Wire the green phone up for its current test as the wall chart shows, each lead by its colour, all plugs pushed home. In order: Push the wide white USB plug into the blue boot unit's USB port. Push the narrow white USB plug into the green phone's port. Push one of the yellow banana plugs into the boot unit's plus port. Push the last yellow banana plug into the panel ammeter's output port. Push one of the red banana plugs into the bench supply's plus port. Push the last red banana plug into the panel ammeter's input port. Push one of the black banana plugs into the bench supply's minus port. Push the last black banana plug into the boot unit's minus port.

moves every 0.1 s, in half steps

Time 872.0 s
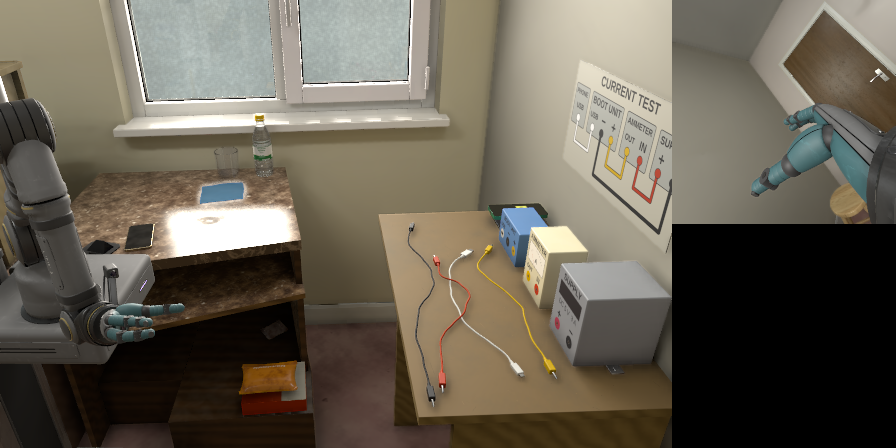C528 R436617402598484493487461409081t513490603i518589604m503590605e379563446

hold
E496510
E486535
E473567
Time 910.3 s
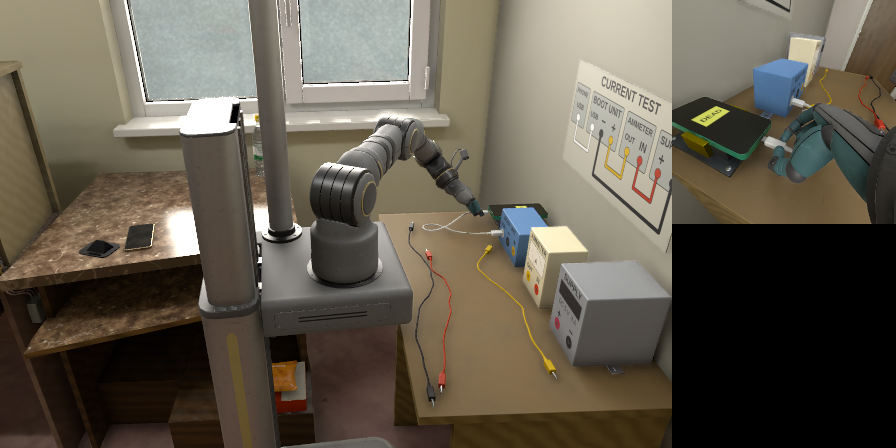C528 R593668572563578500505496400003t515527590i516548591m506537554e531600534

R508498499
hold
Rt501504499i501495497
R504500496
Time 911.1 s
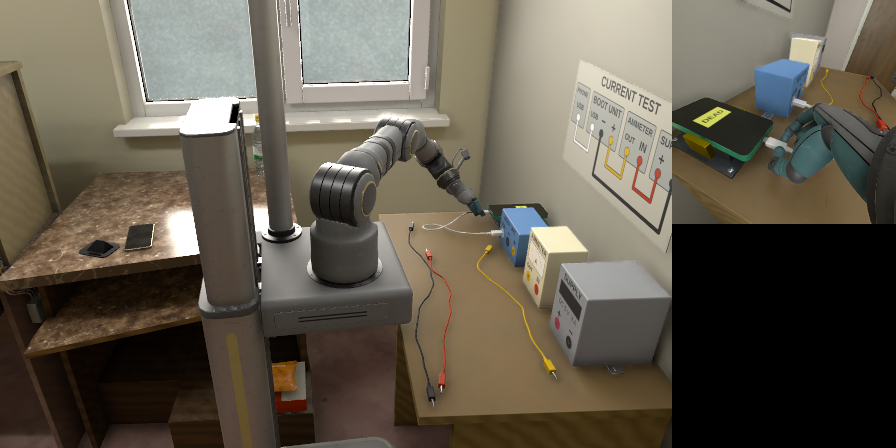C528 R594668572563578500505496400003t515527590i515548591m506537553e531601534

Rt502512496i502490494
Rt503518491i504485489
Rt503519490i504483488
hold
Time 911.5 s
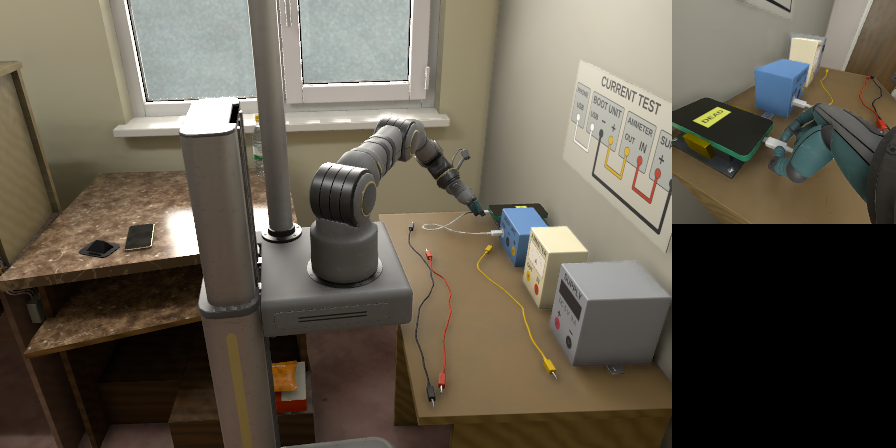C528 R594668572563578500505496400003t514527591i515548591m506537553e531601534

hold
hold
Rt503519489
R504500498
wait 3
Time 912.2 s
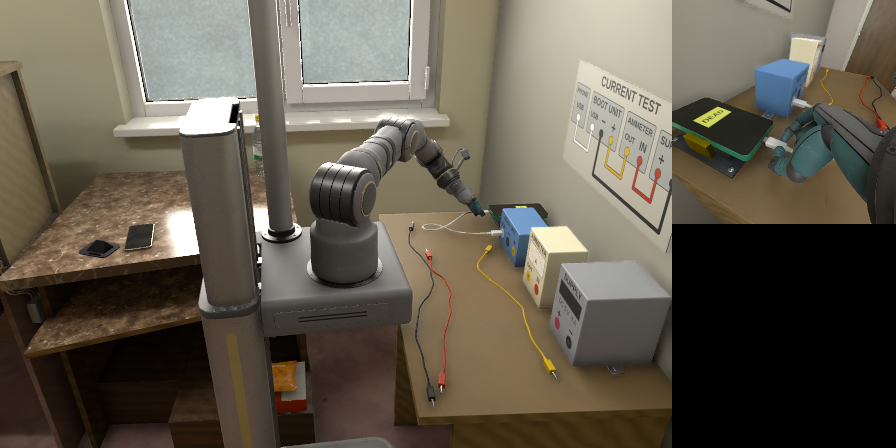C528 R594668572563578500505496400003t515527591i515548591m506537553e531601534

R506500499
hold
R506500497
R506500497
R508500497
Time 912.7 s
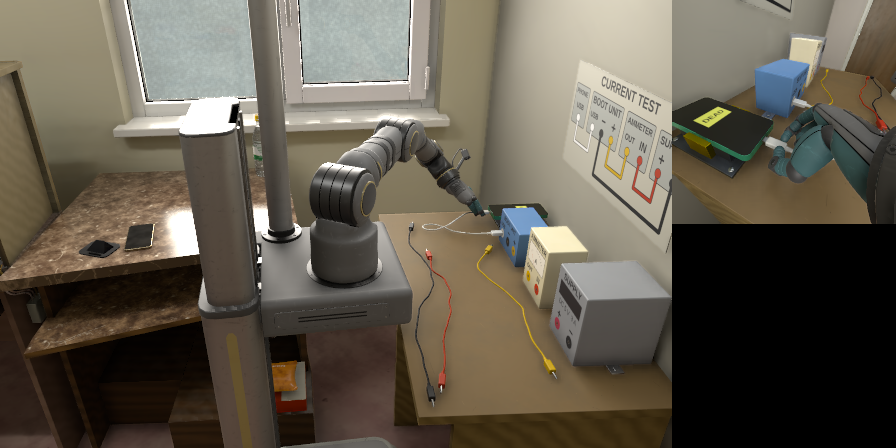C528 R594668572563578500505496400003t515527591i515548591m506537553e531601534

hold
R510500497
hold
hold
hold
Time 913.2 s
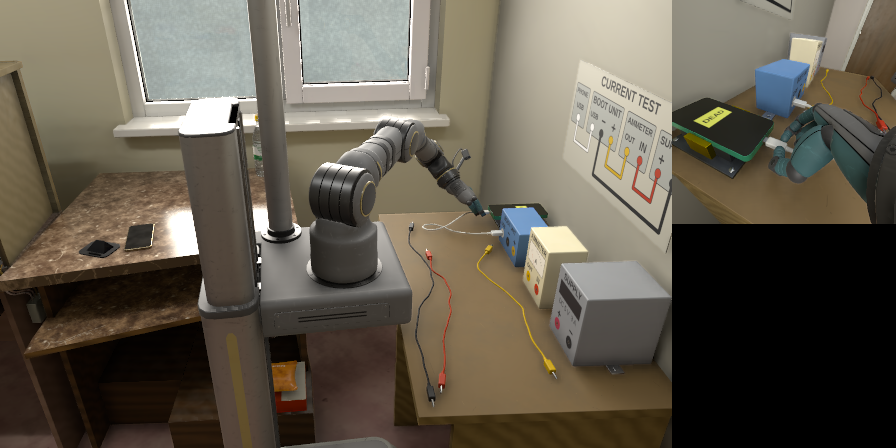C528 R594668572563578500505496400003t514527591i515548591m506537553e531601534

R510500497502500498500
R512500497
R514500498
R516500498
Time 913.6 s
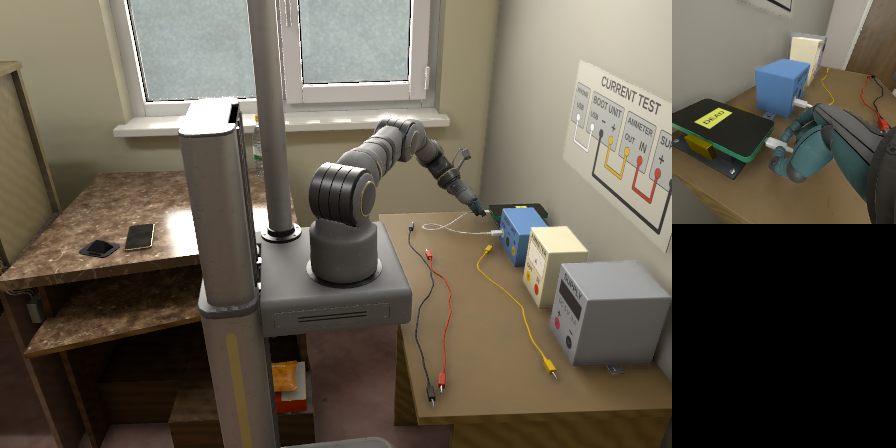C528 R594668572563577501505497400003t514527591i515548591m506537553e531601534

R516500498
R514502498
R516500498
hold
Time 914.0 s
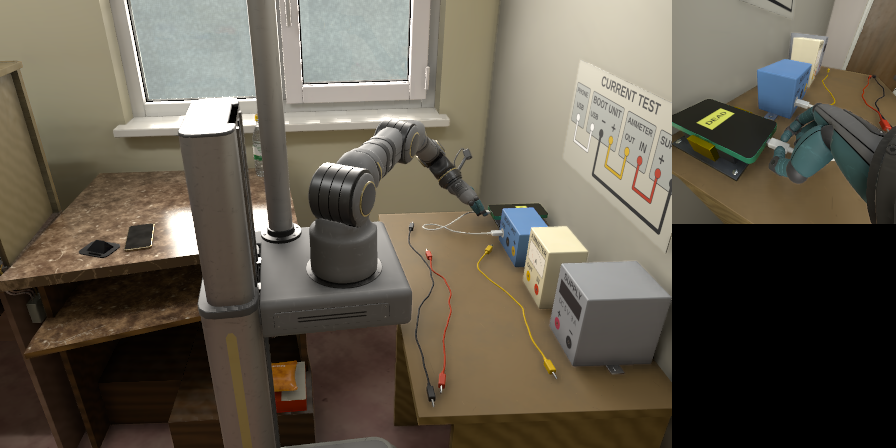C528 R596668572563577501505497400003t514527591i515548591m506537553e531602534

R516500498
R514500498
R514500498
R516500498
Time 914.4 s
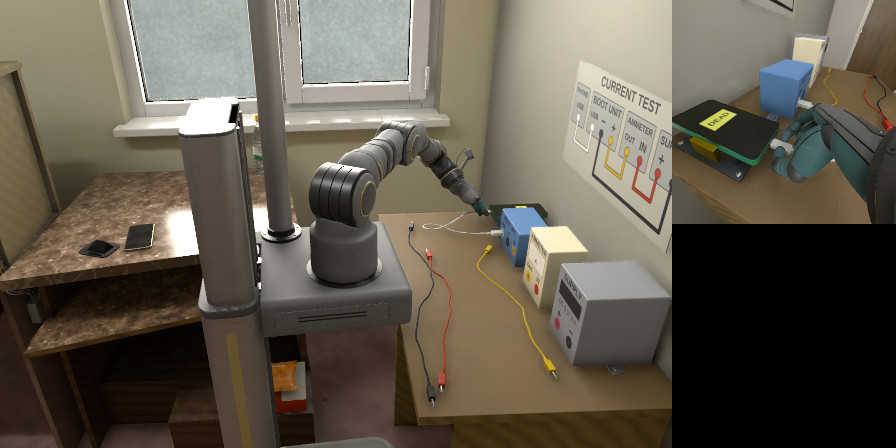C528 R597668572563577501505497400003t514527590i515548591m506537553e532603534

hold
hold
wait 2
R508500497
R506500499
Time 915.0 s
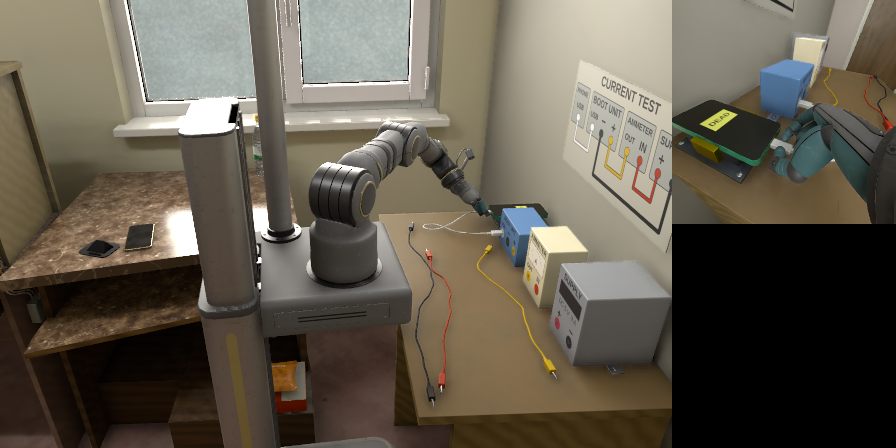C528 R597668572563577501505497400003t514527590i515548591m506537553e532604533

hold
hold
R504500498t502510496i502490495
R502500498t499500500i500499500
Rt500499500i500501500
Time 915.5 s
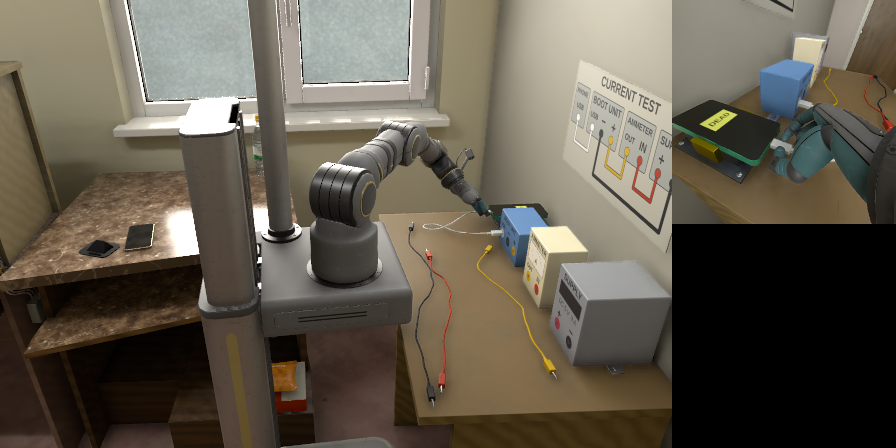C528 R597668572563577501505497400003t514527591i515548591m506537553e532603534

R500500498t500498500i500502500
Rt501497500i500503500
R496498498t500497500i499503500
R492486497t500492500i499509500m500499503
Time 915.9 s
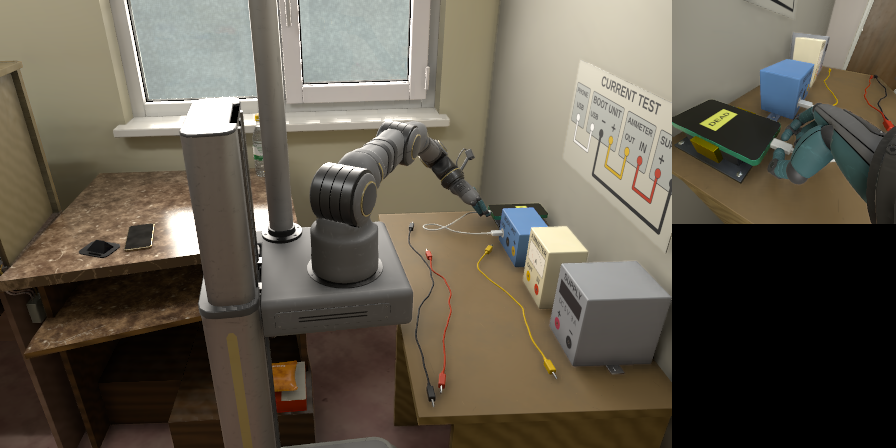C528 R597668572563577501505497400008t514524590i515551591m506537553e532603534

R484470498t499488501i498514500m500500505
R474450497i498513500m500500505
R464436496t500493500m500500505
R454428497m500500505e474422495
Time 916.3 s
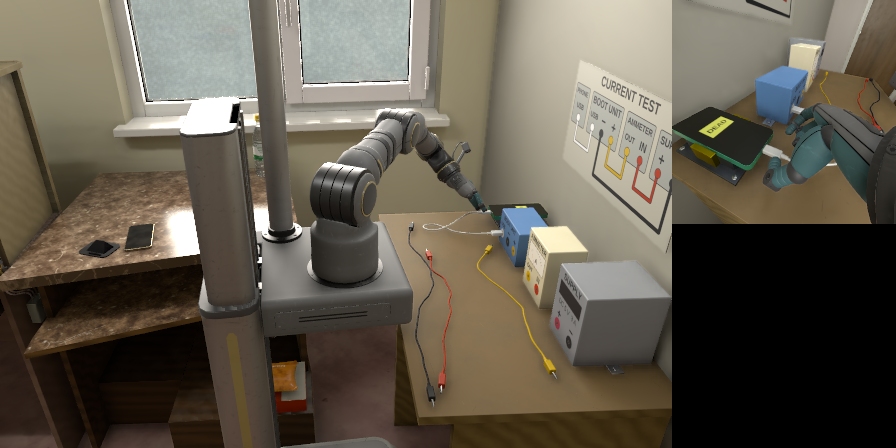C528 R593662572563577501505497400026t513513591i513565592m506537558e531594533

R452430497t500499499
R464450496i500501500
hold
hold
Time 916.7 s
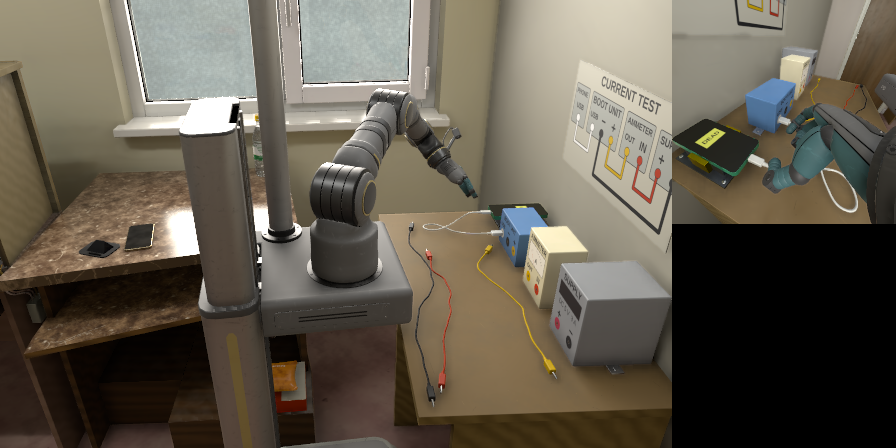C528 R587653572563577501505497400027t513512590i513567591m506537562e527585532

hold
hold
B496500499
B483501496
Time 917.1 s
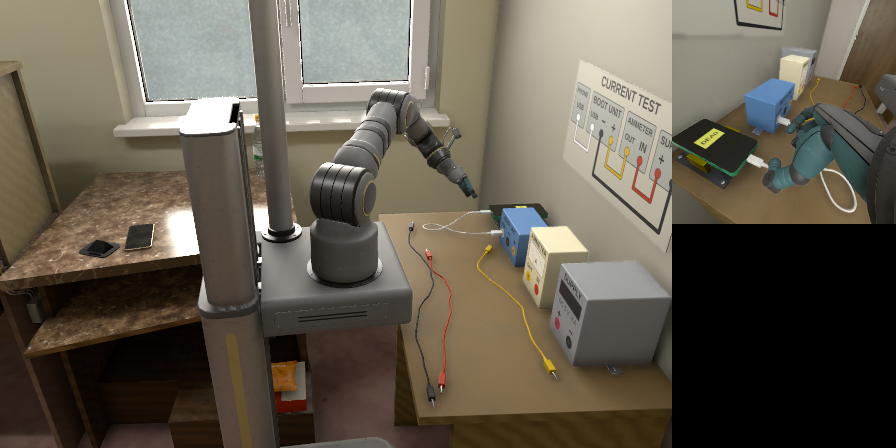C528 R586653572563578501505497400027t513512590i513567591m506537562e527585532

B467502492
B455503488
B453503488
R500498498 B460502490
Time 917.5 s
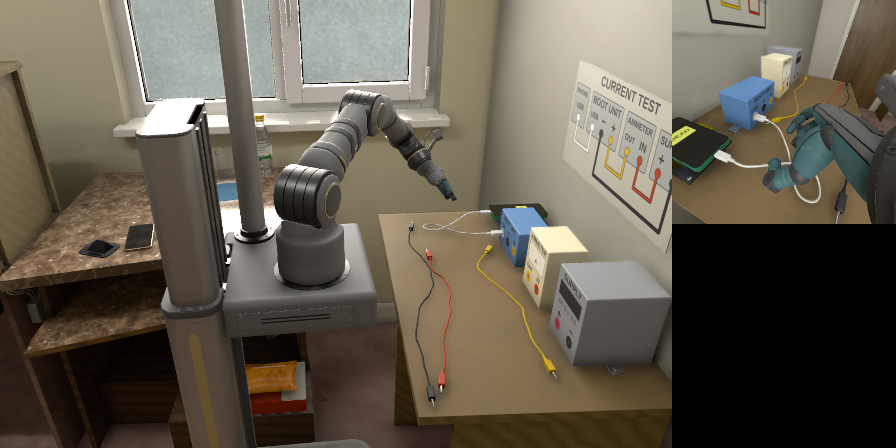C528 R571652568563577499502497400027t513512590i513567591m506537562e512585530

B476501494
hold
hold
hold
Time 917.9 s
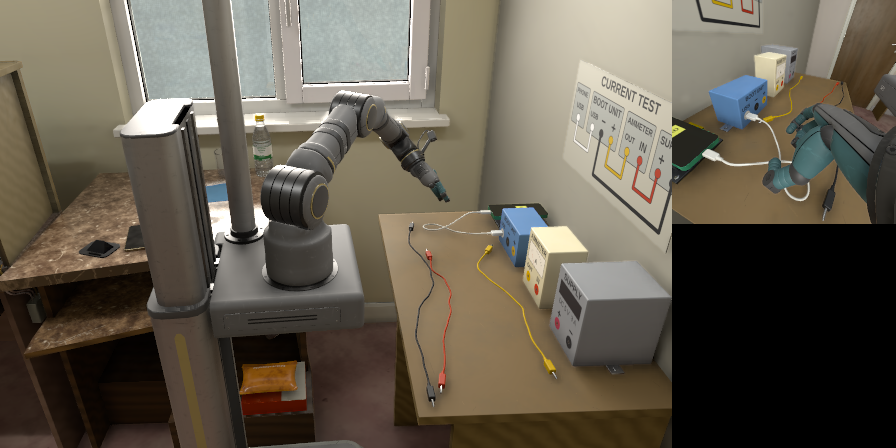C528 R569653567563578499501497400027t513512590i513567591m506537562e507585529

hold
hold
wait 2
Rt500500501i500501501
Rt502496507i499506508
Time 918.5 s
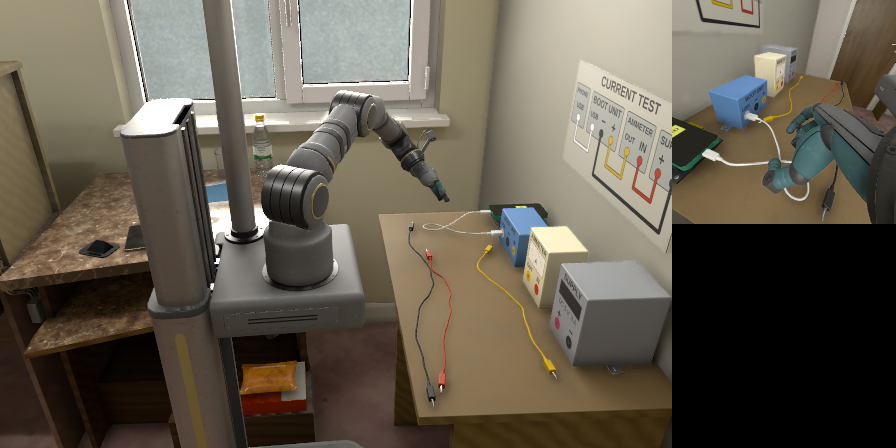C528 R568653567563577499501497400028t513512591i513567592m506537562e507585529

Rt503490512i499514513
Rt499482512i500517511
Rt500482507i501512505
Ri501507500
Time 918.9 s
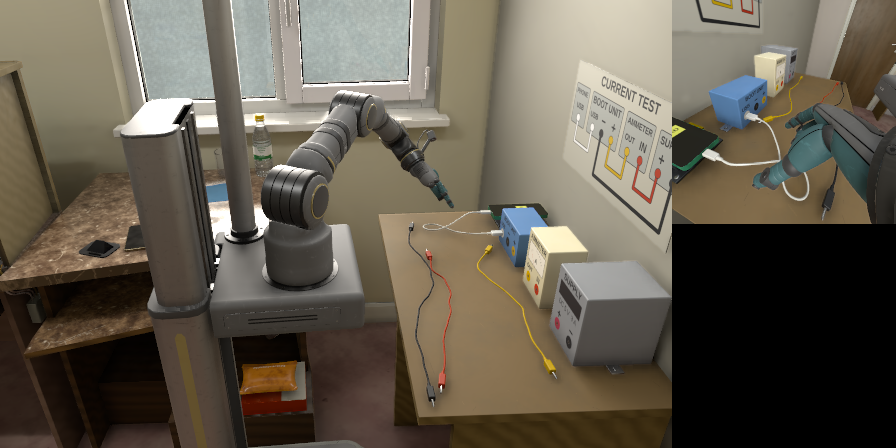C528 R568653567563577499501497400056t514493604i513586605m506537562e507585529

Rt499494499
Ri500502499
hold
R505492490t499510501i500495501
R510482475t500512501i500491501
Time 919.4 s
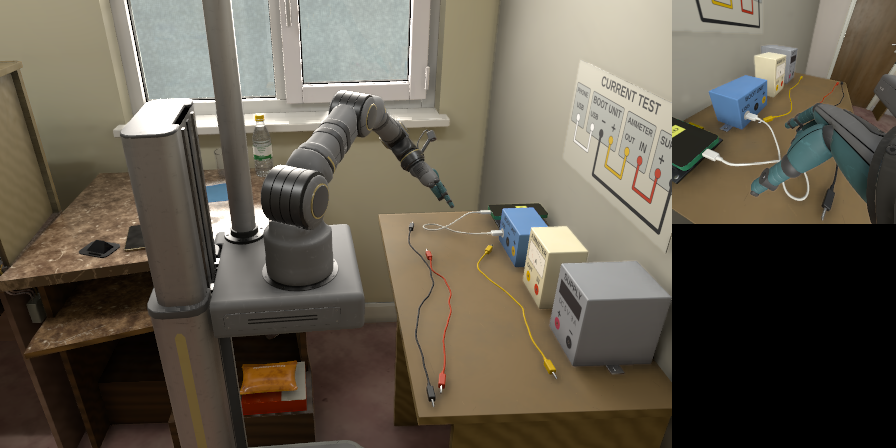C528 R568652567563577499501497400057t513491604i513585605m506537562e507584529

R519478455500492498500t500512501i500489500
R524486442502476496500t500512500
R527498432504462494500t500511500
R527508428504454494500t500505500i500495499
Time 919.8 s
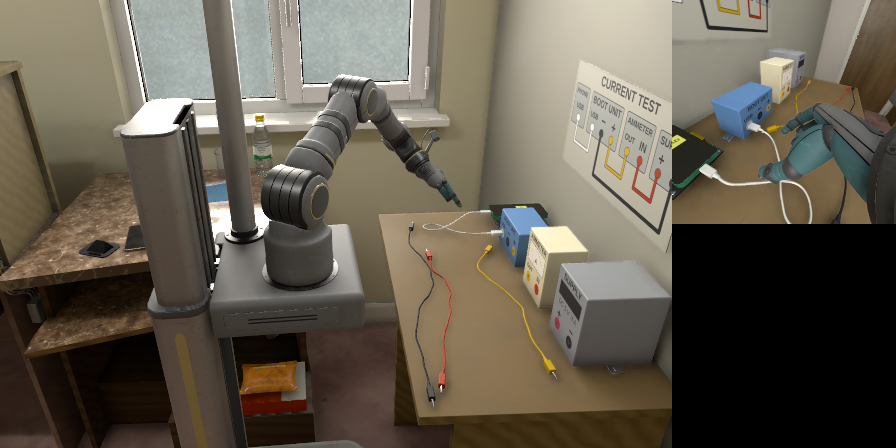C528 R572650559565576506512498401035t513507605i513573606m506537562e507573524

R525514428504452494500t500504500i500496500
R525518430504452494500t500503500i500495500
R527520430504452494500i500497500
R527524432504452494500t501513498i501487498m500500498
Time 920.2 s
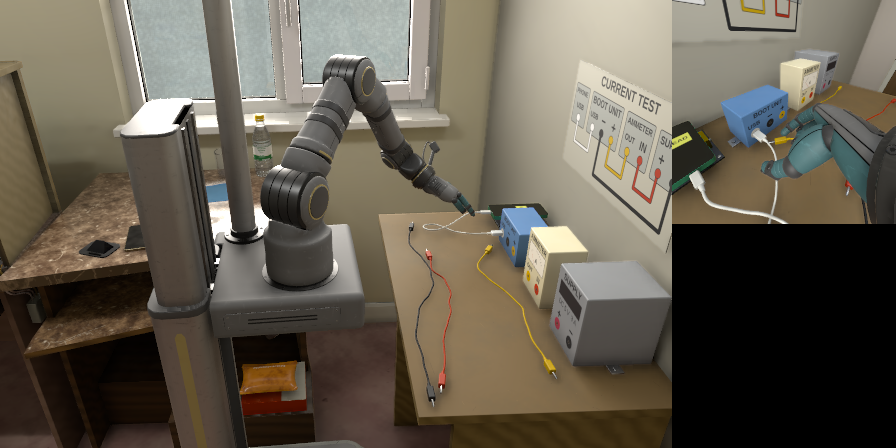C528 R577652548563573526539499408029t513511605i513568605m506537562e505563516

R527526432502450494500t500502500i500497500m499500500
R525528434502450494500t500498500i500502500m500500501
R525532434502450494500
R525536436504450494500
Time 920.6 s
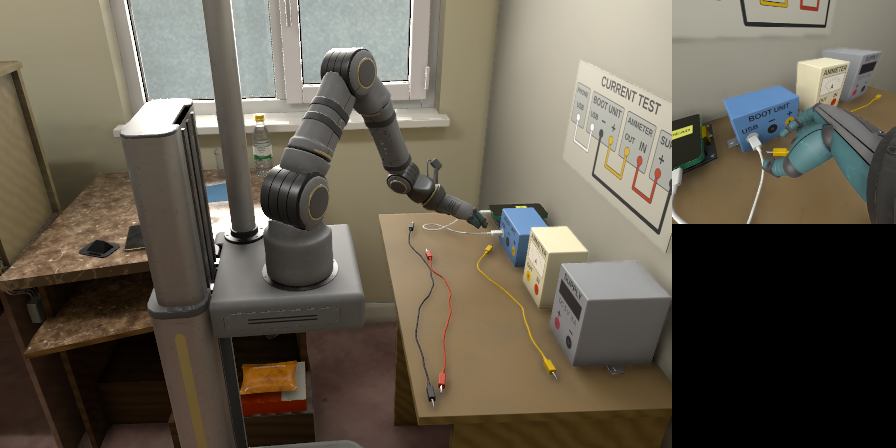C528 R580656539557570542560499420024t513514604i513565605m505537562e505559512

R524542442504452494500
R519548451504456496500
R512544469504466496500
R505528484
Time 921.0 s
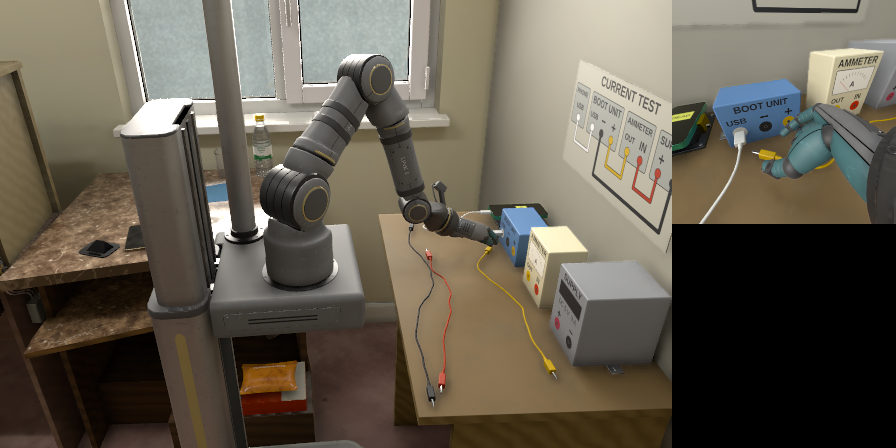C528 R584663530546568557579498439027t513512604i513567605m506537563e514562508

R502512494
hold
R500500498500498500500
hold
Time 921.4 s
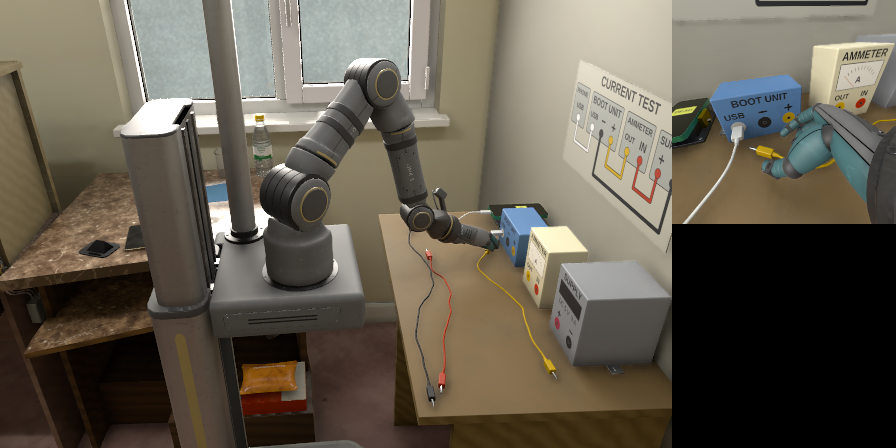C528 R584666529543567561583498444027t513512604i513567605m506537563e516564508

hold
R502498500
R504500500t500503500i500498500
R512508507t500505500i500492500
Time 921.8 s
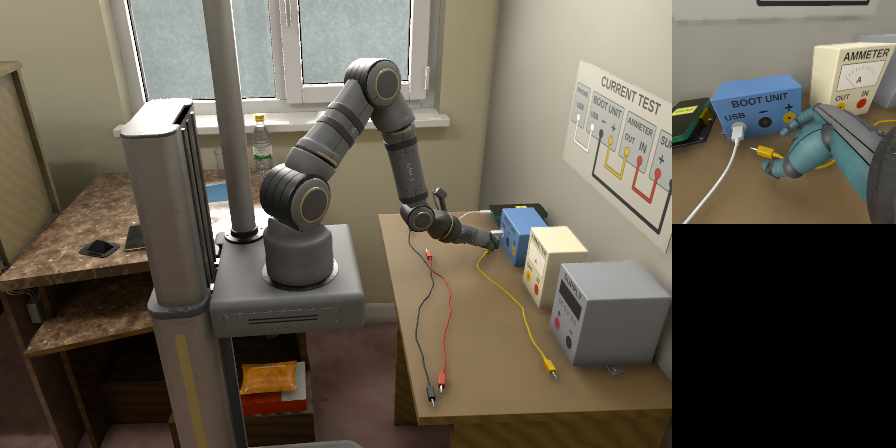C528 R584666530542567561583498444026t513513604i513566605m506537563e516564507

R519520513i500490500
R521528516500498500500t500505500i500495500
R519530513t500504500i500496500
R512526507t500504500
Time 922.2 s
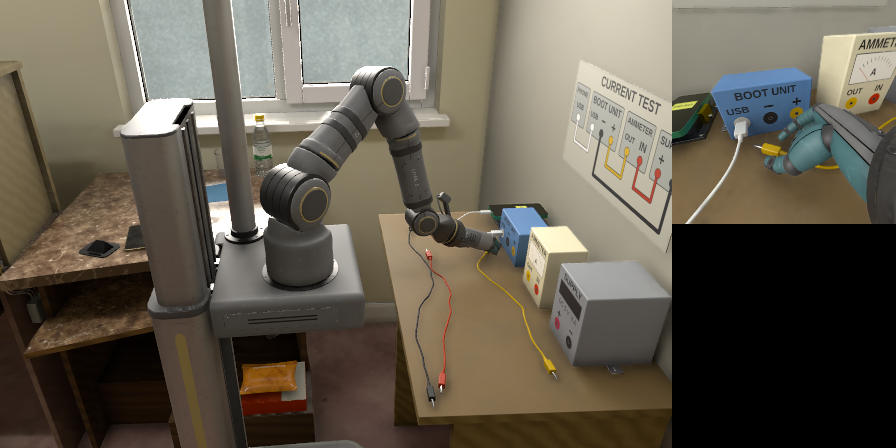C528 R587670532542567561583498445017t513518604i513559605m506537563e519568509

R506518502500498500500t500504500
R502510500i500497499m500500499
Rt500510498i501490498m500500498
Rt500515496i502484496m500500497
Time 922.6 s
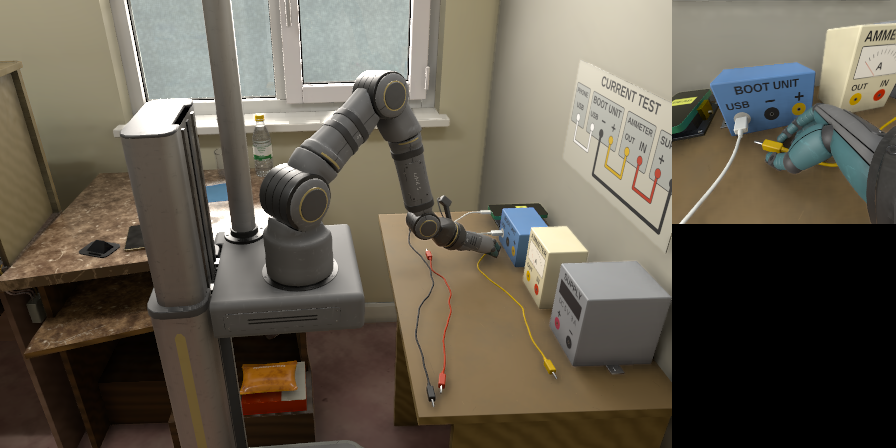C528 R588672532541567561584498445011t514522604i513554604m506537562e520570510

Ri502488496
Rt499494502i499508502m500500501
Rt498492502i498511502
R500500498t499498501i499503501
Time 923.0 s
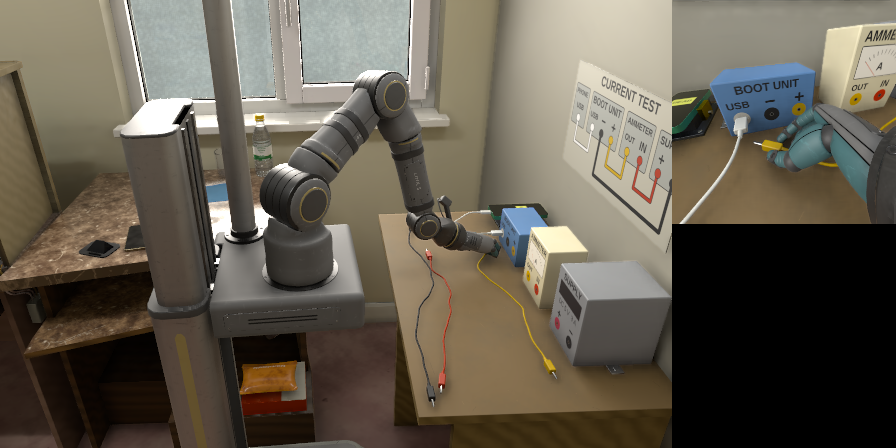C528 R588672532542567561584498445009t514525604i513556605m506537561e520570510

Rt500508498i501490498m500500499
Rt501517494i503481494m500500497
Rt501522491i504479491
Rt500516494i502485494m500500497
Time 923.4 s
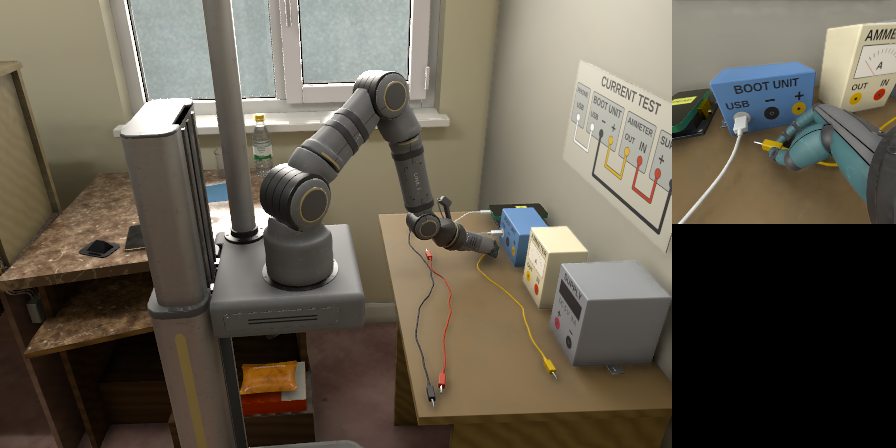C528 R588673532541567561584498445000t514530603i513548604m506537559e520570510

Rt500508497i502492497m500500497
R500498498
R500490498t500509497m500500497
R500478498t500510497i501490496
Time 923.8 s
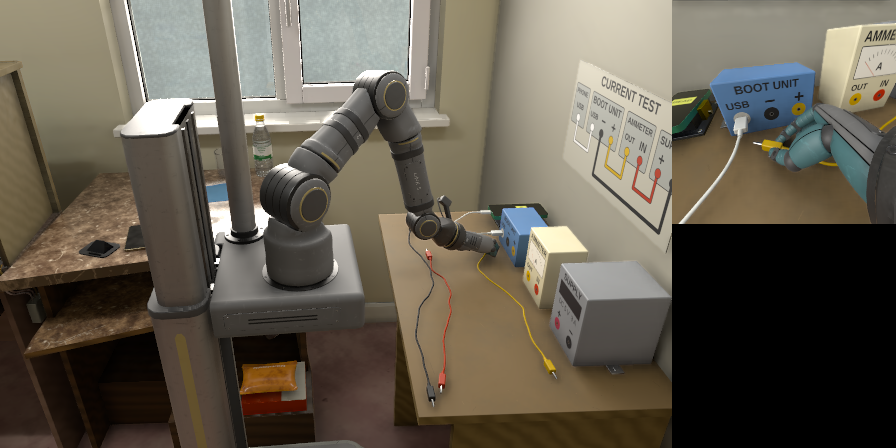C528 R588672532541567561584498445001t514529603i514549604m506537556e520570510

R502464498
R500456498t501511497m500500498
R500466498
hold
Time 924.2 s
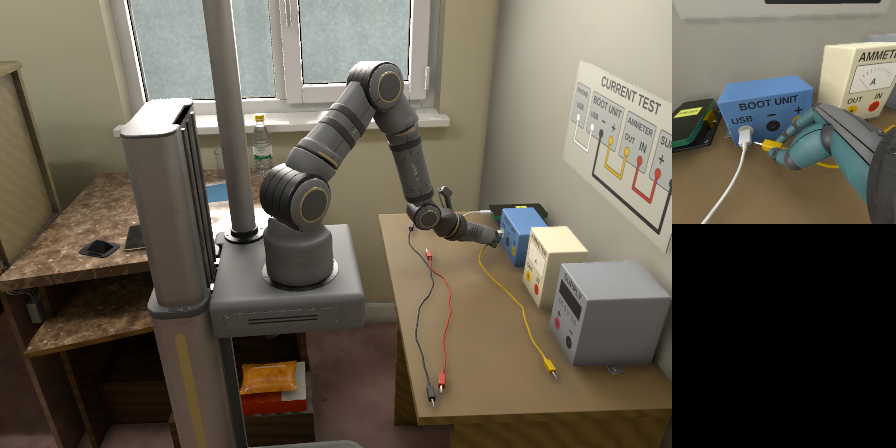C528 R588666532542567561584498445001t514529604i513549604m506537554e517565508

hold
hold
R500496500500502500500
R498488498500516500500
R496478498500530500500e464490524
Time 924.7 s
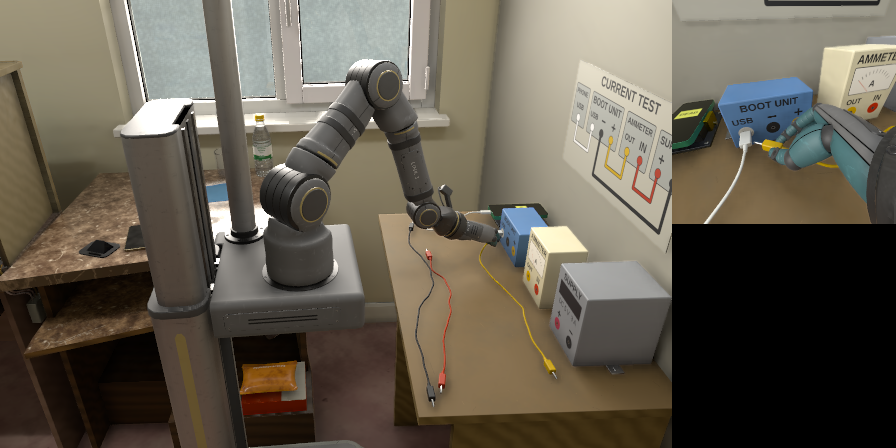C528 R588665532543567560583498444001t514529604i513549604m506537553e516564508

R490472493502542500500e456488529
R487474491502546500500
R481478485500548500500t501513495i502487495m500501499
R479486482500548500500t502516494i503485494
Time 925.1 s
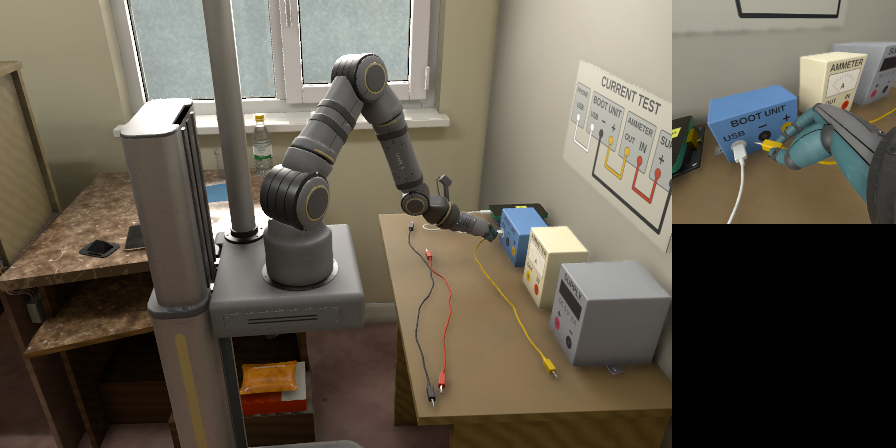C528 R586661531556567549566498425001t514529604i513549604m506537553e509562512

R477492478500548500500t502518493i503483493
R480496477500548500500t502520492i503481492
R482502475500548500500i502481491
R486506475500548500500t502520491i502480490
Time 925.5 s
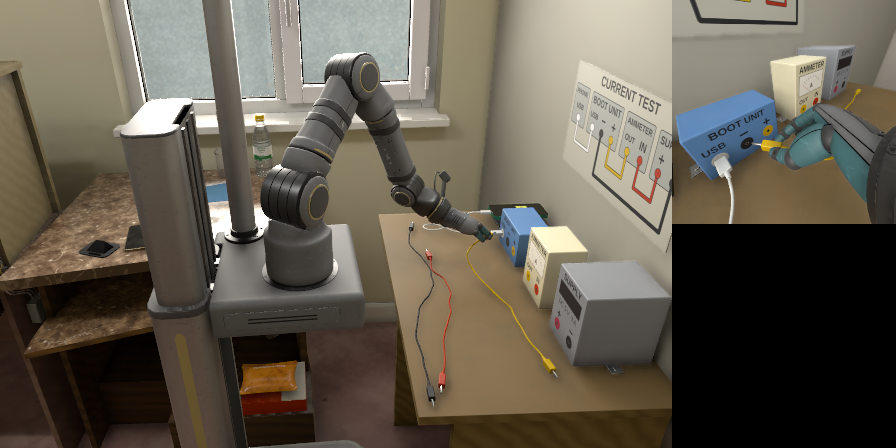C528 R583660527567567532544498410001t513530604i516548605m506538552e507562515

R492514475500548500500t503520491
R500518478500548500500
R509520483500548500500
R517522487500546500500
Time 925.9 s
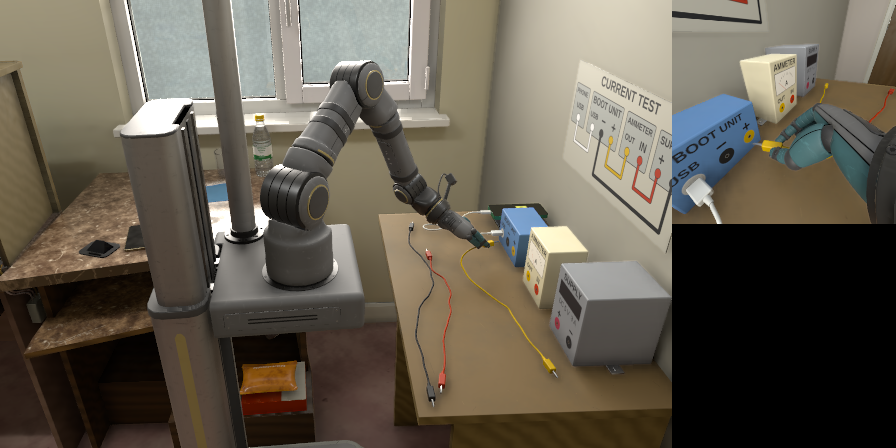C528 R582662523573567514521498402000t513530603i514548604m506538552e510567517

R523522492500536500500
R526522496500526500500
R520514497
R512508497
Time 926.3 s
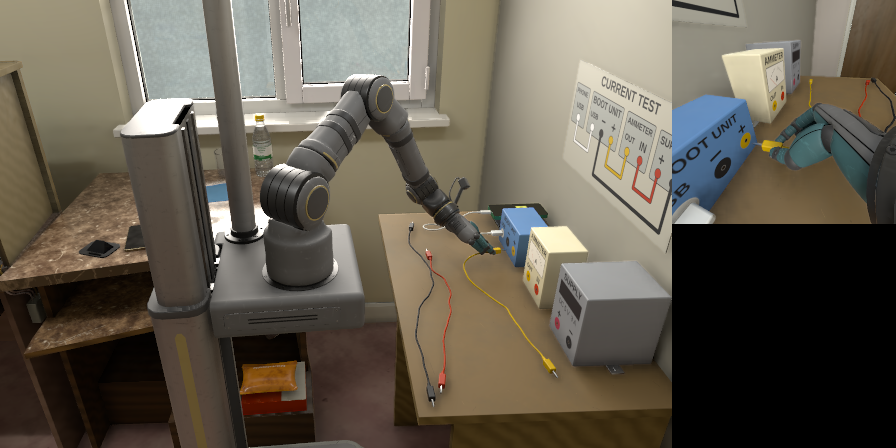C528 R586666521575566499501498400000t513530603i514548604m506538552e515574519

Rt505520491i503480491
hold
hold
hold
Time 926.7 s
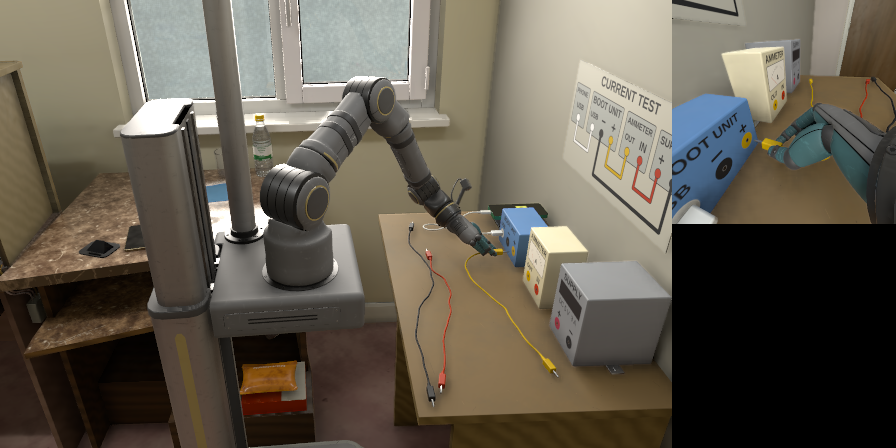C528 R587666521575566498500498400000t517531603i513549605m506538552e515574519

R508498501502506500500
R514496501502510502500t500519492
R518496501
R516498499
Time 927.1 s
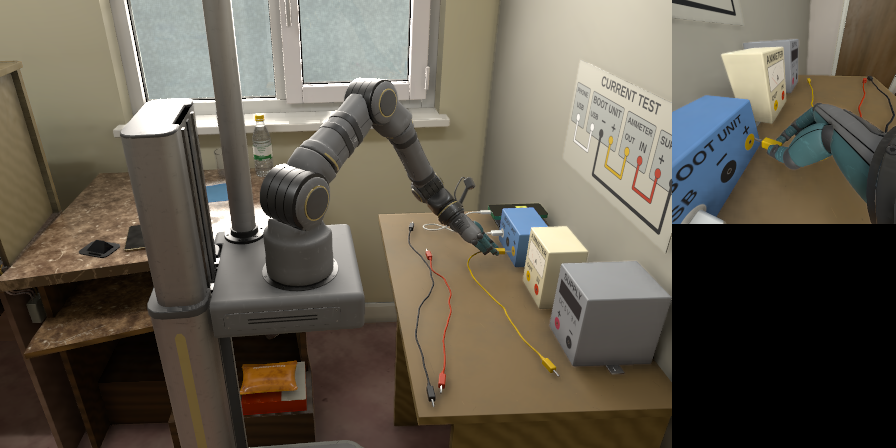C528 R589666522574567496496498400000t517531603i513549605m506538552e516576519

R514500499
R512500499
R510498499
Rt499519492i504479490
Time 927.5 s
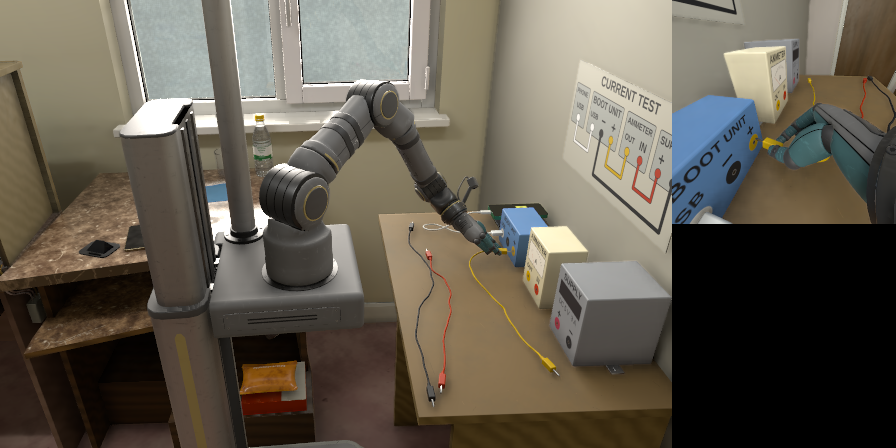C528 R590666522574567495495498400000t516531603i513549605m506538552e517576519

hold
hold
R502500498
R496500498
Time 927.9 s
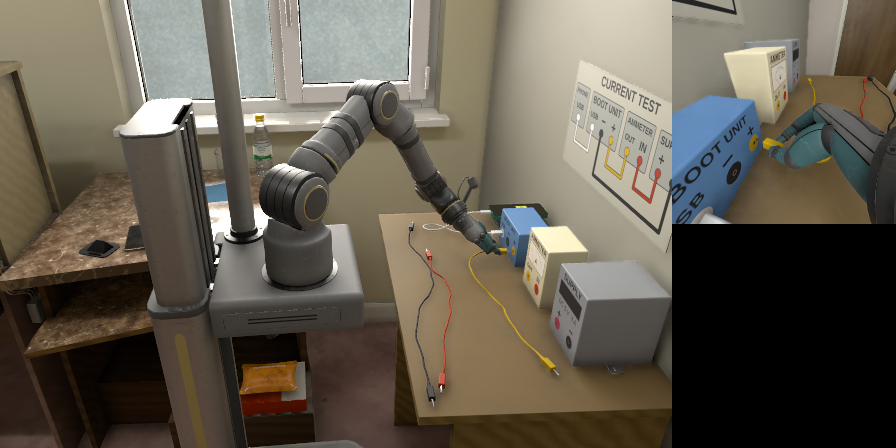C528 R590666522574567495495498400000t515531603i513549605m506538552e517576518

R490500497
R486500497
R488498499
hold
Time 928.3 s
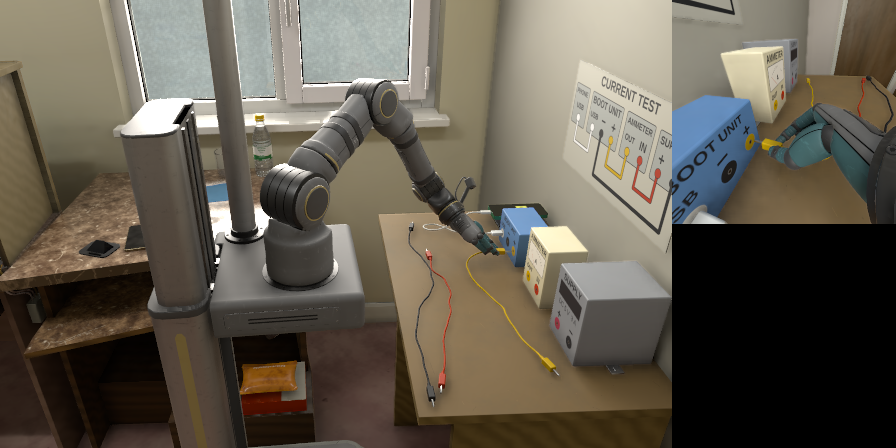C528 R588666522574567495495499400000t515530603i514549605m506538552e516575519

hold
hold
R500500496500492502500
R500500494500486502500
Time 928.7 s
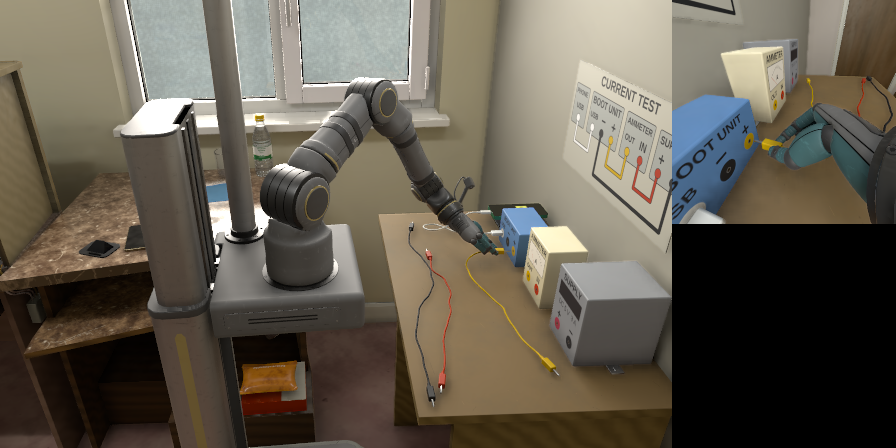C528 R588666522574567497497498400000t515530603i514549605m506538552e516575519

R502500494500486502500
R506498496500490502500
R508498499
R510498499
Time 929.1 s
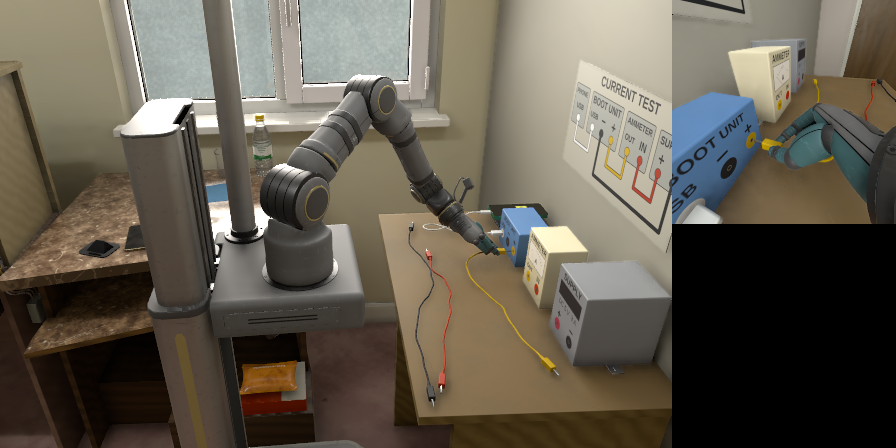C528 R589666522573568501503498400000t515530603i514549605m506538552e516574518

R512500499
R512500499
hold
hold
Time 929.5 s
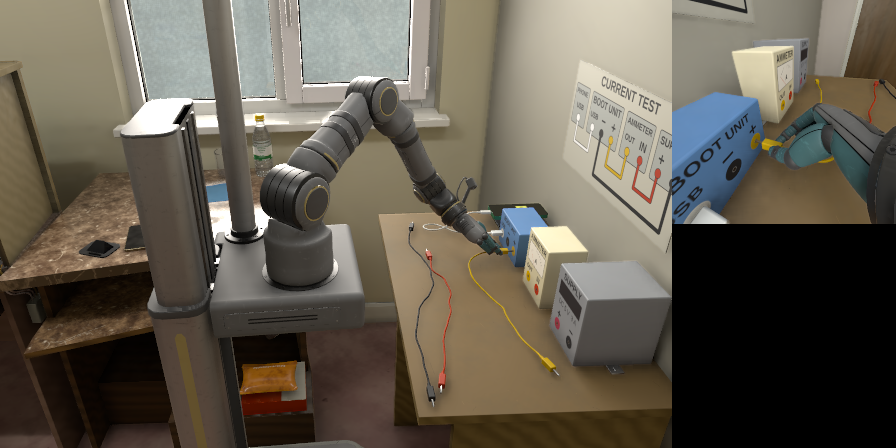C528 R590666522573568501503498400000t515530603i514549605m506538552e516574518

hold
R506498498500502500500
R510498499500502502500
R514498499t499519492i504478489
R518498499
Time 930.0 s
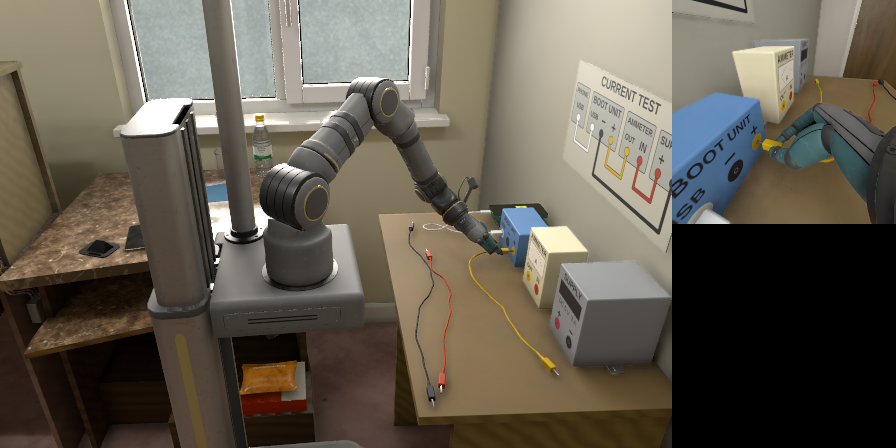C528 R591666522573569500502498400000t515531603i514549605m506538552e517575517

R520500499
R520500499
R518500499
R520500499e502508504
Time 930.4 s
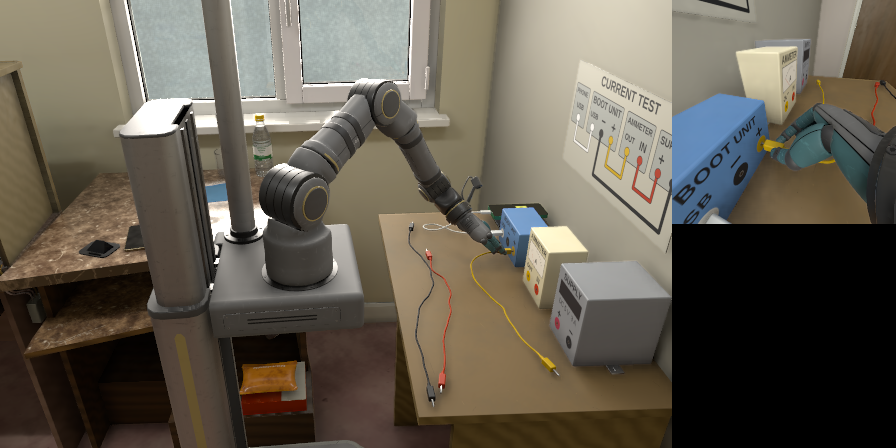C528 R593666522572569500502498400000t512531603i513549605m506538552e518576517

R524502500t504519492
R526502502
hold
Rt505520491i504480490
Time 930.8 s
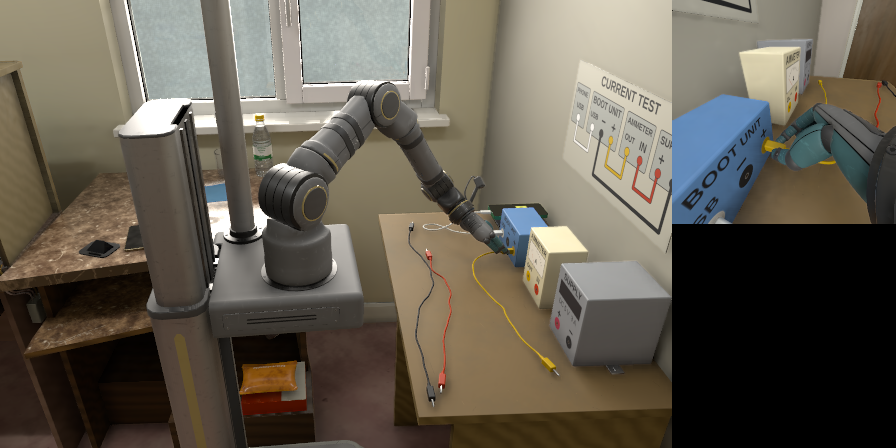C528 R595666522572569500502498400000t510530603i513548604m506538552e518577518

hold
hold
R512500499
R510500499
hold
R510500499
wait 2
R508500499t503510496i502489496
R506500498t499500500i500499500
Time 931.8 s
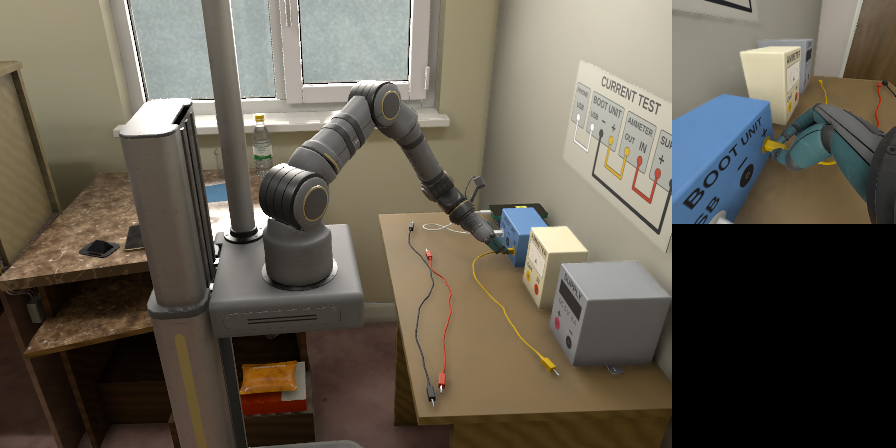C528 R595666522572569500502498400000t510530603i513548604m506538552e518576518

R504500498t500499500i500501500
R502500498t500499500i500502500
R498502498t501499500i500502500
R496498498t501498500i500502500
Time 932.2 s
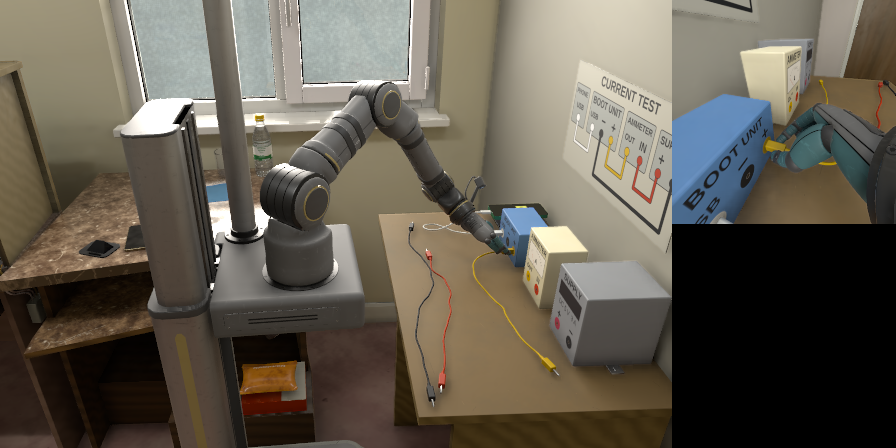C528 R595666522572569500502498400004t510528603i513551605m506538552e518576518

R489482491t502489500i500510500m500499504
R481464479500502500500t502484501i500515501m500500504
R473452450500512498500m499499507
R472452420500522498500t501492501m499499506
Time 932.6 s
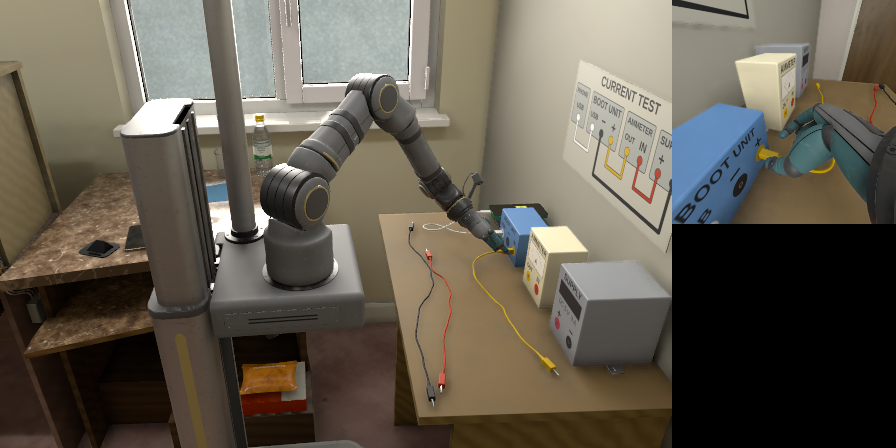C528 R592661519573569499501498400024t512515604i513564605m506537557e516571516

R476462392500530496500m500499505
R481472376500534496500m500500503
R485484369500536494500i499500500
R489492365500538494500
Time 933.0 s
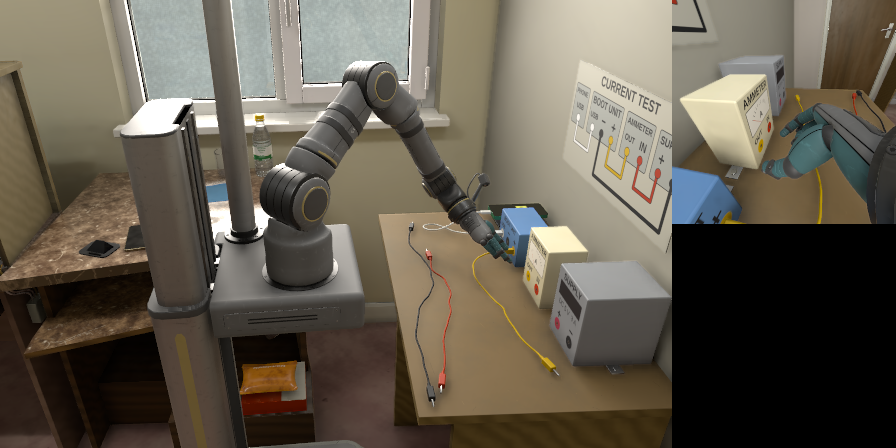C528 R588656500573567486483499401027t512512605i513566606m505537562e515565510

R491500365500538494500e516496477
R495504365500538494500
R497508367500536494500
R497512365500536494500
